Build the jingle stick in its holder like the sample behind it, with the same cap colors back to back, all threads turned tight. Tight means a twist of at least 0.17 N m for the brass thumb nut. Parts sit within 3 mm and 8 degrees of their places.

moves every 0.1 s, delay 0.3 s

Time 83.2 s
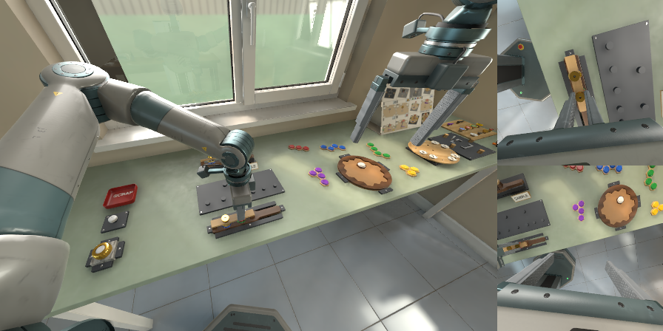C543 R581559332500600500600500491128e643515279 L493626324500600500481500598021e413533339

L499499499500500500512
hold
hold
hold
L499500499500491500500
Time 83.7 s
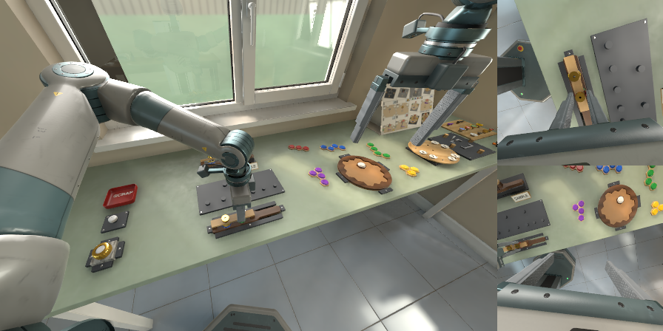C543 R581559332500600500600500491128e643515279 L493626324500600500482500598033e413533339

L499500499500474500500e502498500
L499500499500455500500
L499499499500441500500
L499499499500434500500e502495499
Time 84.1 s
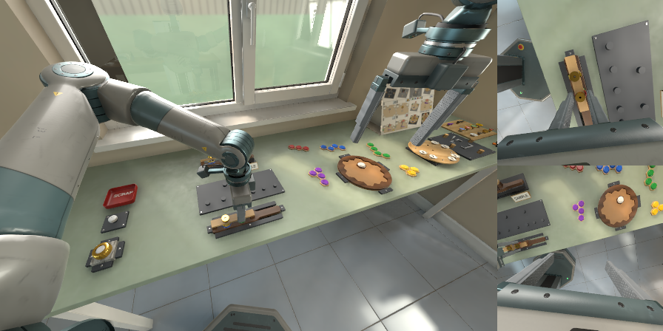C543 R581559332500600500600500491128e643515279 L493626324500600500476500597033e413533339

L499499499500431500500
L500499499501430500500
L500499499500430500500e501498500
L499499499500429500500
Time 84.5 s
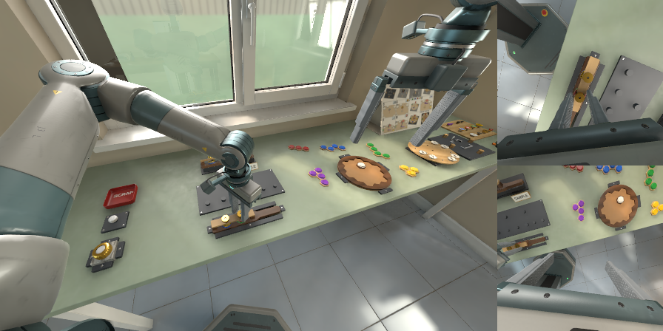C543 R581560332500600500600500491128e643515279 L493627324500600500420500560033e414532339

L499499500500429500500e502495499
L499499499500429500500
L499499499501430500500
L499499499501430500500e501497500
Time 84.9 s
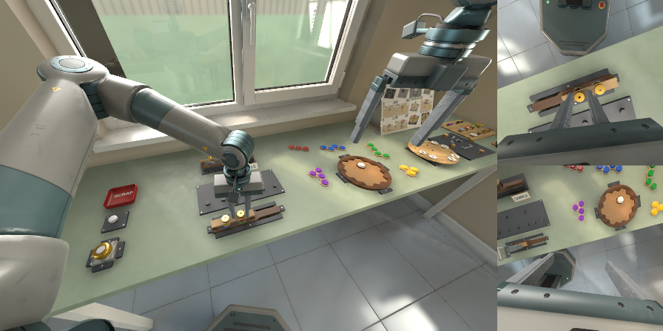C543 R581560332500600500600500491128e643515279 L493626324500600500402500479033e414531338

L499500499501429499500
L499500499500429499500e500496499
L499500499500429499500
L499499500500430500500e501494499
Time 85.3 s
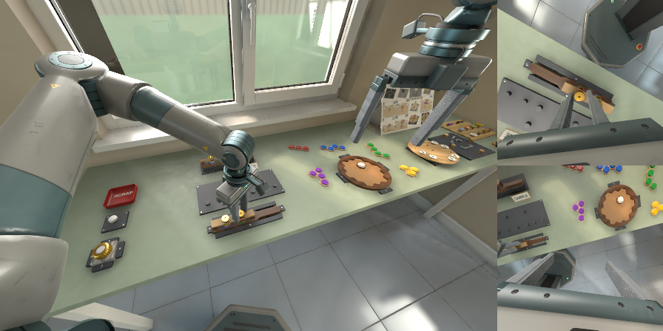C543 R581560332500600500600500491128e643515279 L493626324499600500451500413033e415529338

L500499499500430500500
L500499499500429500500e503494499
L499499499500429500500
L499499499501429500500
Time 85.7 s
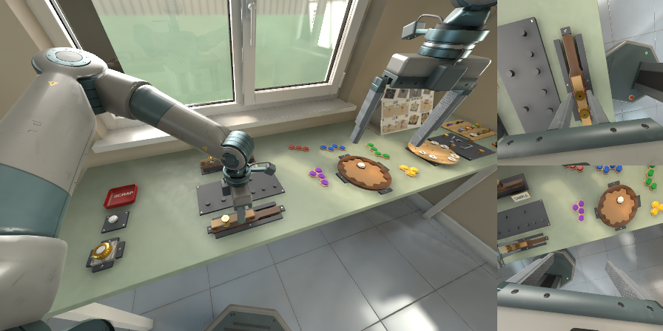C543 R581560332500600500600500491128e643515279 L493627324500600500533500406033e415528338

L499499499501430500500e503494499
L499499499501430500500
L499499500500429500500e503493498
L499500499500429500500
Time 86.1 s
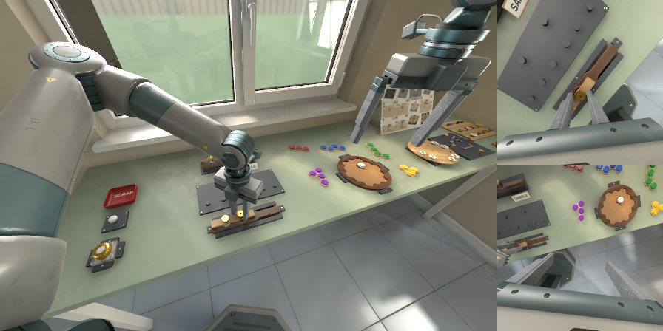C543 R581560332500600500600500491128e643515279 L493627324500600500593500463033e416526337

L499500499500438500500
L499499499500460500500
hold
hold
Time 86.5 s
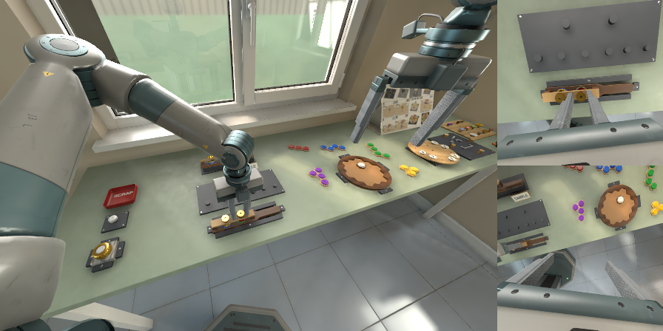C543 R581559332500600500600500491128e643515279 L493626324500600500589500545033e417523337

hold
hold
L500499499500519500481e501501501
L500499499500538500500
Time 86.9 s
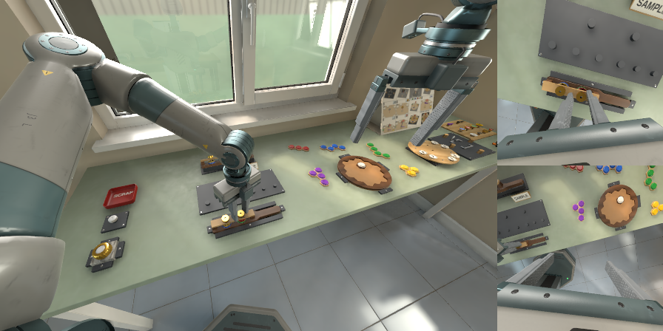C543 R581559332500600500600500491128e643515279 L493626324500600500575500566033e417522337

L499500499500555500500e500504501
L498500498500564500500
L498500498500569500500
L498500498500571500500e496508502
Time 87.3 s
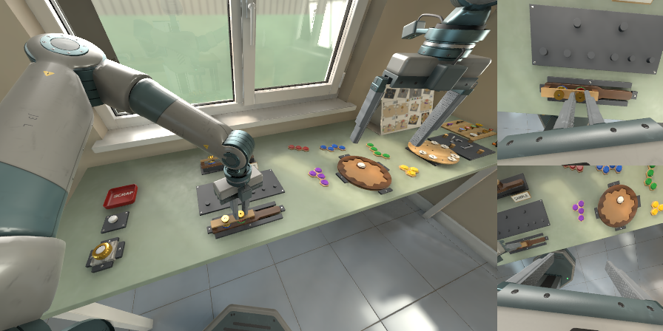C543 R581560332500600500600500491128e643515279 L493626324500600500590500544023e418523337

L497500498500572500500
L497500498500572500500
L497501498500571500500e497507501
L497501498499571501500
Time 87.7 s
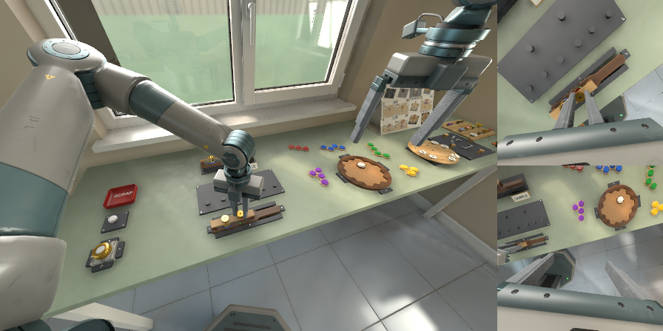C543 R581560332500600500600500491128e643515279 L493626324500600500594500465023e417524337

L497501498500571501500
L497500498500571501500e497508502
L497500498500571501500
L497500499500572501500e499505501
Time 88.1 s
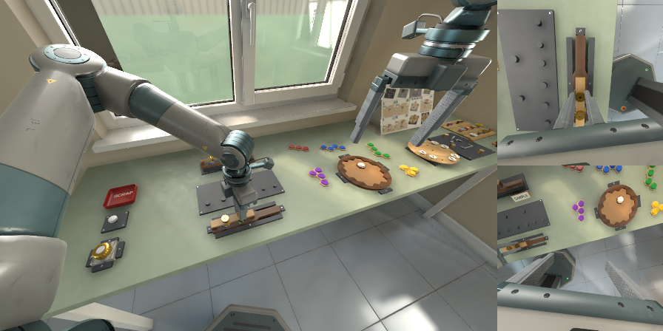C543 R581560332500600500600500491128e643515279 L493626324501600500535500406023e416526338

L497500499500572501500
L497500499500571501500e499505501
L497500499500571501500
L497500499500571501500e500505501
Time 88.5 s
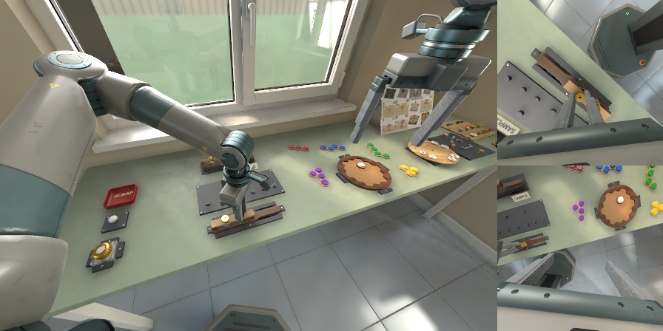C543 R581560332500600500600500491128e643515279 L494626324501600500452501412023e415529338

L497500499500571501500
L497500499500571501500e500504501
L498500499500571501500
L498500499501572501500e501503501
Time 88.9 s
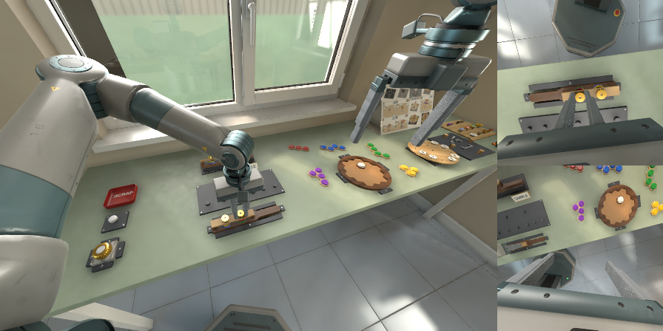C543 R581560332500600500600500491128e643515279 L493626324501600500403501478023e414530338

L498500499501572500500
L498500499500571500500
L498500499500568500500e499503500
L498500499500549501500
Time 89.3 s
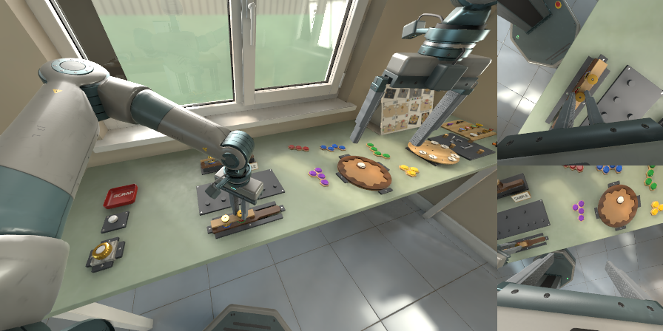C543 R581560332500600500600500491128e643515279 L493627324500600500419500559023e414532339

L499500499500527501500
hold
hold
hold
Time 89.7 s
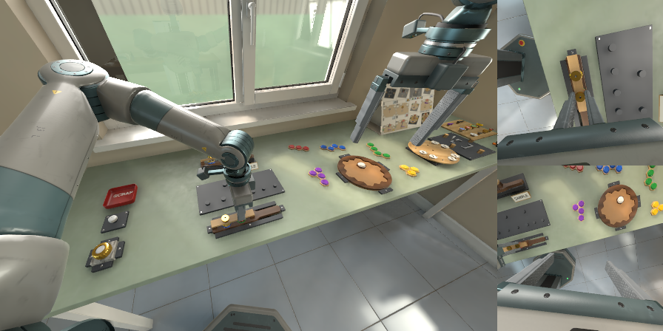C543 R581559332500600500600500491128e643515279 L493626324500600500478500598023e414532339

hold
L499500499500500500510
hold
hold
hold
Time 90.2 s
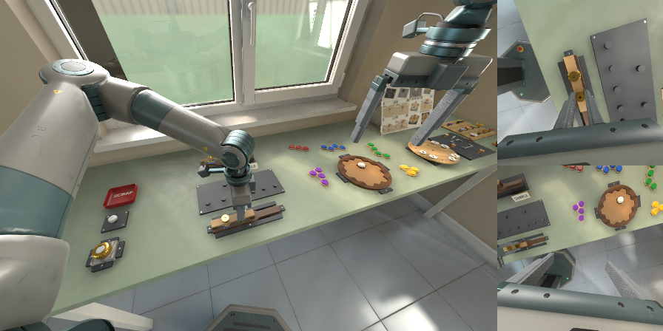C543 R581559332500600500600500491128e643515279 L493626324500600500482500598023e414532339

L499499499501491500500
L499499499501474500500
L499499499500455499500
L499499499500441499500e498500500
L499499499500434499500
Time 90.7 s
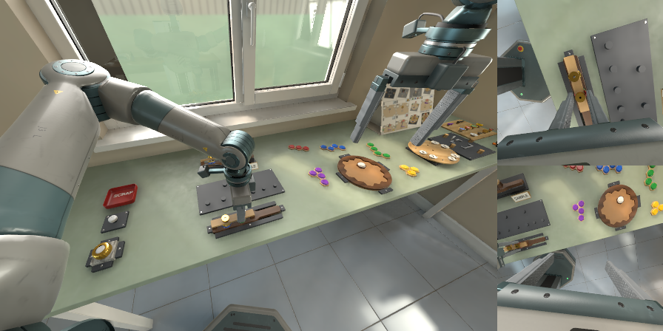C543 R581559332500600500600500491128e643515279 L493627324500600500480500598033e414532339

L499499499500431500500e501497500
L500500499500430500500
L500500500500429500500e503494499
L499499500500429500500
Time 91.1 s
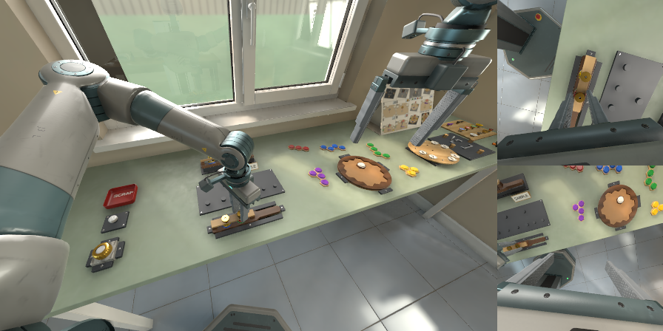C543 R581560332500600500600500491128e643515279 L493627324500600500427500568033e414532339

L499499499500429500500
L499499499500430499500e501497499
L499499499500430499500
L499499499500430500500
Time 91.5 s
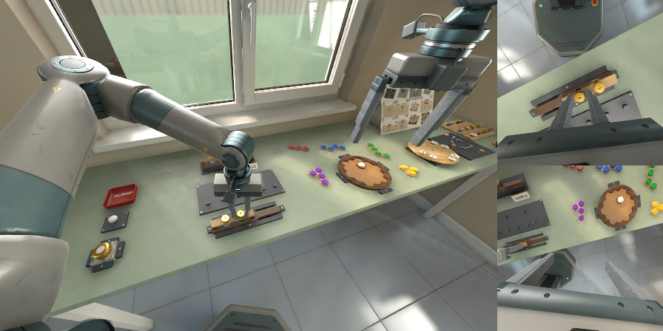C543 R581559332500600500600500491128e643515279 L493627324500600500401500490033e415530338

L499499499500429500500e501498500
L499500499500429500500
L499499499501429500500e502494499
L499500499501429500500
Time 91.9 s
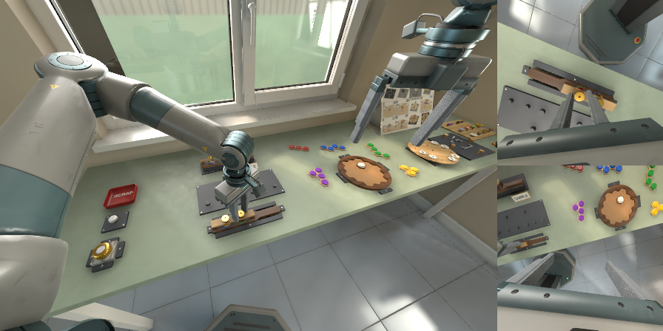C543 R581560332500600500600500491128e643515279 L493627324500600500442500419033e415529338

L499499499501429500500e502494499
L500499499500430499500
L500499499500430499500e501495499
L499499499500430500500
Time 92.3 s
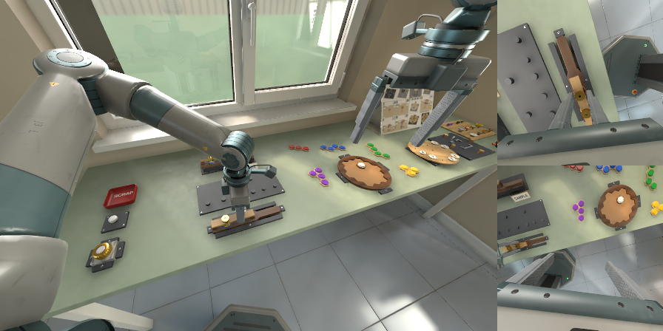C543 R581560332500600500600500491128e643515279 L493627324500600500523500403033e416528338

L499499499500429500500e503493499
L499499499500429500500
L499499500501429500500
L499500499500430500500e503495499
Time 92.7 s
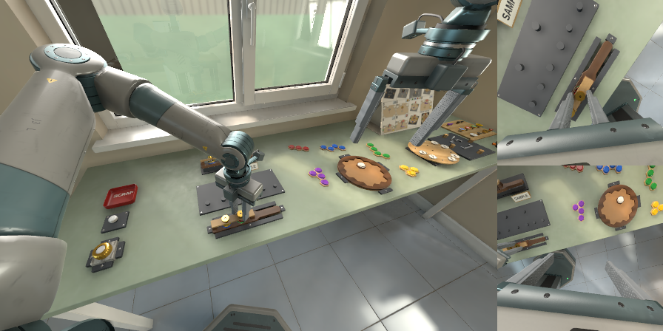C543 R581560332500600500600500491128e643515279 L493627324500600500588500453033e416526338

L499500499500438500500
L499499499500460500500
hold
hold
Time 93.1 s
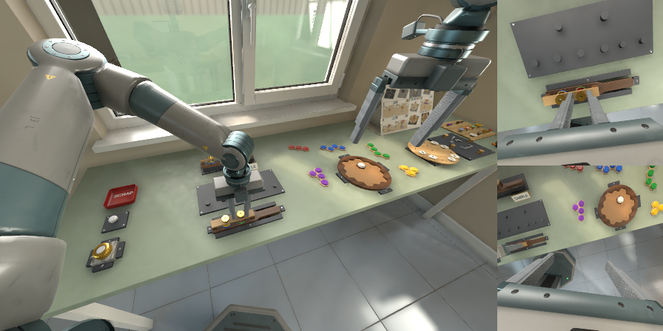C543 R581560332500600500600500491128e643515279 L493627324500600500593500536033e417524337

hold
hold
L500500499500518500481
L500500499500538500500
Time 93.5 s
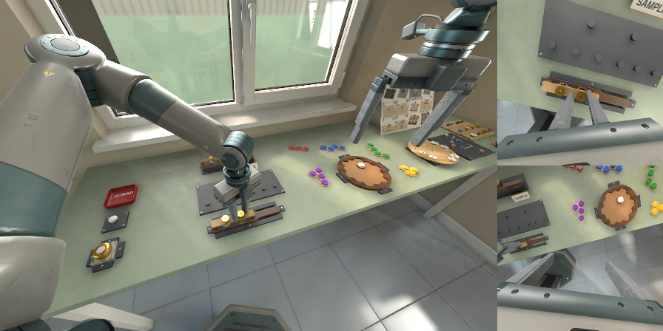C543 R581560332500600500600500491128e643515279 L493627324500600500576500566033e417523337

L498500498500556500500e498506501
L498500498500565500500
L498500498500569500500
L498501498500571500490e498506501
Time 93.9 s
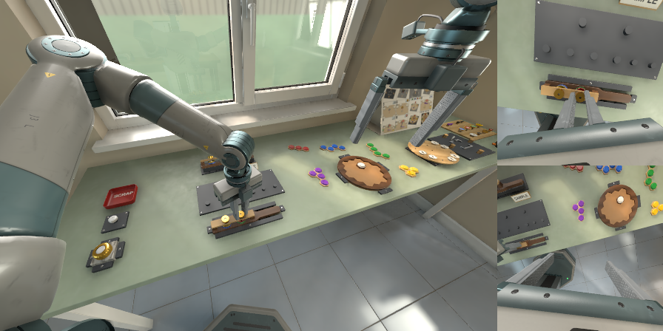C543 R581560332500600500600500491128e643515279 L493627324500600500586500551022e417524337

L497501498500571500500
L497501498500571500500
L497501498500571501500e496508502
L497501498499571501500
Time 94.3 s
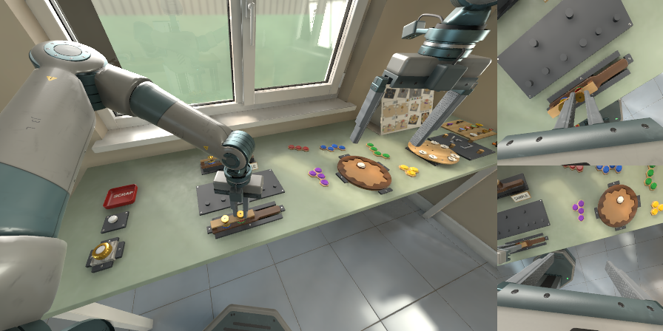C543 R581560332500600500600500491128e643515279 L493627324500600501597500474021e417525337

L496501498499571501500e499505501
L496501499500571501500
L496500499500572501500
L496501498500572501500e498508502
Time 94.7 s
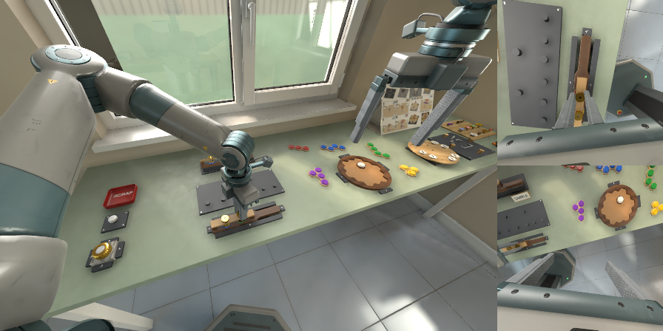C543 R581559332500600500600500491128e643515279 L494626324501600501545500410021e416527338

L496501499500571501500e499505501
L496501499500571501500e499505501
L496501499500571501500e498505501
L497500499500571501500e498507502
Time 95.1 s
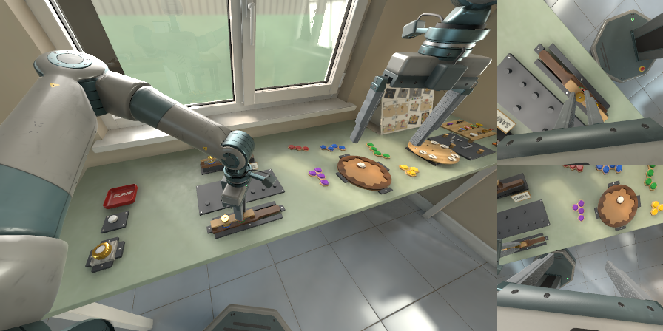C543 R581559332500600500600500491128e643515279 L494627324501600500462500408021e415529338

L497500500501571501500e500505501
L497500500501571500500
L497500500500572500500e499503500
L498500500500572500500
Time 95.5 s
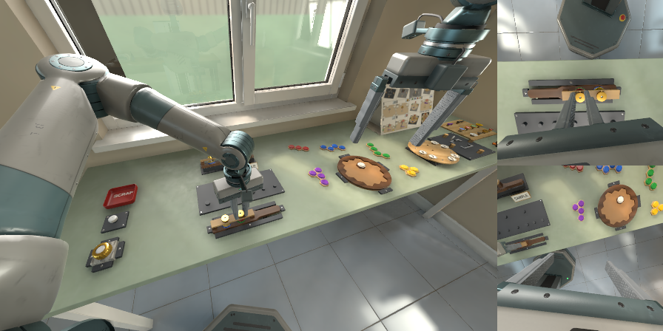C543 R581560332500600500600500491128e643515279 L493627324500600500405500468021e414530338

L498500500501572501500
L498500499501571500500e500505501
L499500499500568500500
L499500499500549500500
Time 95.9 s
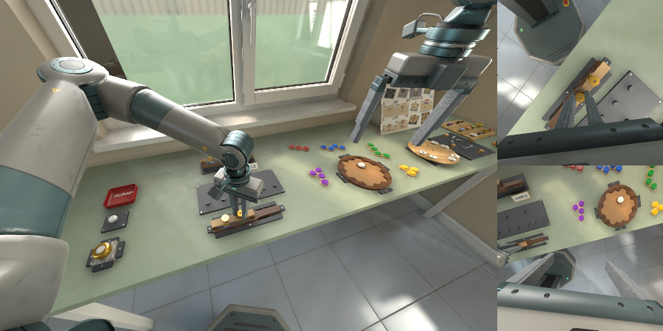C543 R581559332500600500600500491128e643515279 L493627324501600499413501550021e414531339

L499500499500527500500
hold
hold
hold
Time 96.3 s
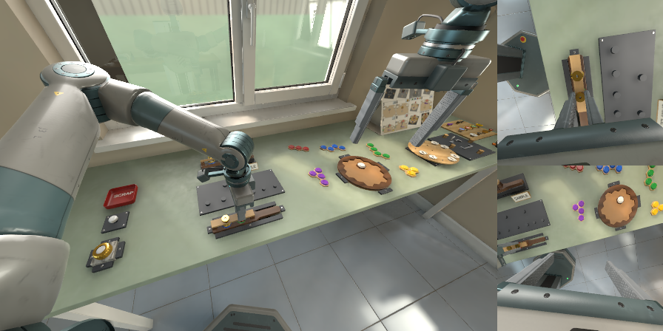C543 R581560332500600500600500491128e643515279 L493627324500600500474500597021e414533339

hold
L499500499500500500512
hold
hold
hold
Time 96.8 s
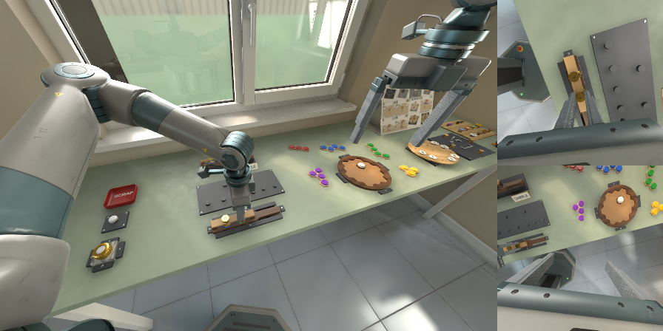C543 R581560332500600500600500491128e643515279 L493627324500600500483500598021e413534339

L499499499500491500500
L499499499500474500500e502497499
L500499499500455500500
L500499499501441500500
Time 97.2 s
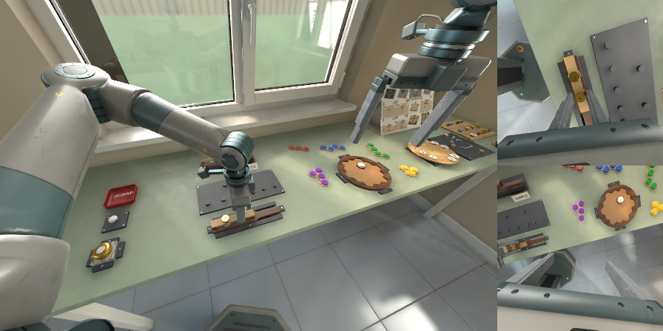C543 R581560332500600500600500491128e643515279 L493627324500600500483500599033e414534339

L500499499501434500500e502497500
L499499499500431500500
L499499499500430499500e500496499
L499500499500429499500
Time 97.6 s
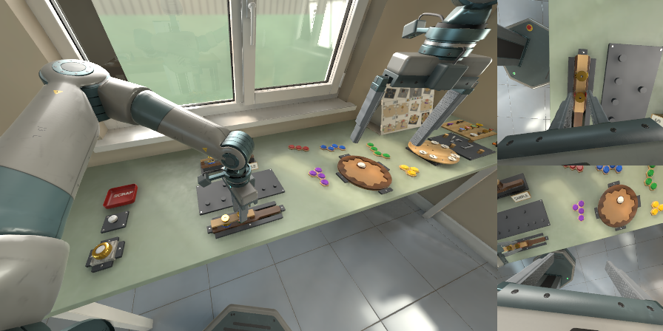C543 R581559332500600500600500491128e643515279 L493627324500600500442500581033e414532339

L499500499500429500500
L499500499500429500500e501497500
L499499500500430500500
L499499500500430500500
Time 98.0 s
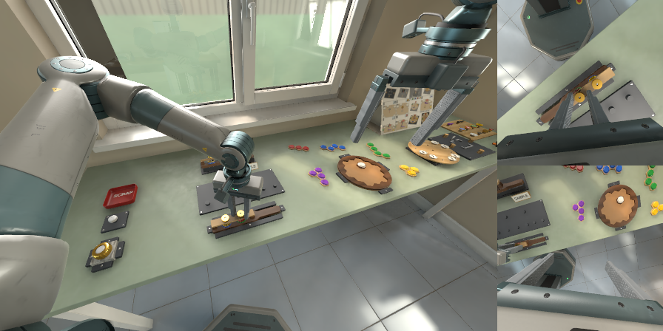C543 R581559332500600500600500491128e643515279 L493627324500600500401500511033e414531338

L499499499500429499500e501496499
L499499499500429499500
L499499499501429500500
L499500499500430500500e503496499
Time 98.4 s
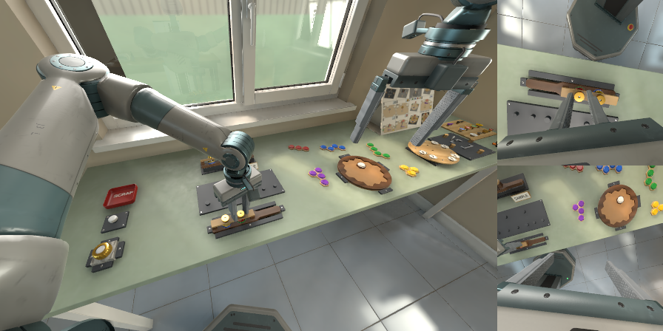C543 R581559332500600500600500491128e643515279 L493627324500600500426500433033e415530338

L500499499500430500500
L500499499500429500500
L499499499501429500500e502497500
L499500499501429500500
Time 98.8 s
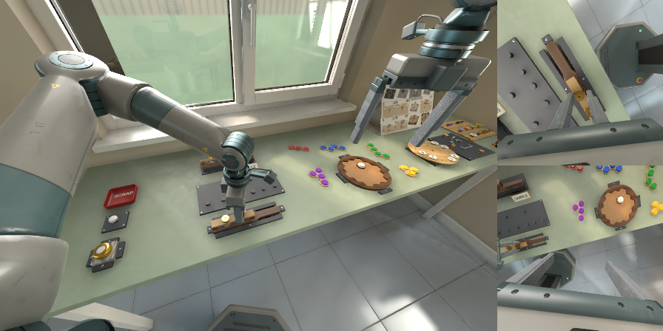C543 R581560332500600500600500491128e643515279 L493627324500600500502500400033e416529338

L499499499501430499500e501496499
L499499499500430499500e502494498
L499499499500429500500
L499499499500429500500
